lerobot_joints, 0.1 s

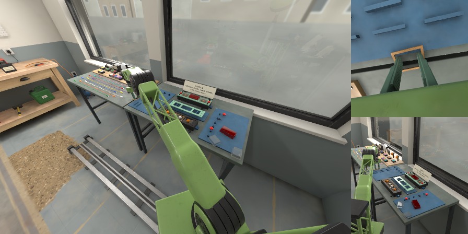R joints -16 66 43 -5 81 152, 1081 270 823, -15 -13 -98, -71 70 1, 36. Torso joints 546. Base. Head -16 42. Camera 21 172 1474, 71 -20 -67, -28 -96 0
{"j1.pos": -15.9, "j2.pos": 65.9, "j3.pos": 43.0, "j4.pos": -5.0, "j5.pos": 81.5, "j6.pos": 151.6, "grip.pos": 35, "t1.pos": 545.8, "forward.pos": 0.0, "left.pos": 0.0, "turn_left.pos": 0.0, "pan.pos": -16.0, "tilt.pos": 42.1}

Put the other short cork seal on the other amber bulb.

{"j1.pos": -15.8, "j2.pos": 64.3, "j3.pos": 43.1, "j4.pos": -4.8, "j5.pos": 83.0, "j6.pos": 150.5, "grip.pos": 37, "t1.pos": 546.0, "forward.pos": 0.1, "left.pos": 0.1, "turn_left.pos": 0.0, "pan.pos": -16.0, "tilt.pos": 42.1}
